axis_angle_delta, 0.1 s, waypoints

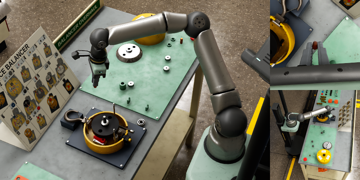R 597 34 1082, 14 11 -98, 66 -76 1, 11. Camera -28 951 2236, 29 -60 -74, -91 -42 -1

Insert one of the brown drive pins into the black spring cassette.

position: -4.0 8.0 1.9; rotation: 0.05 0.03 1.00 7.4; gripper: 0.0
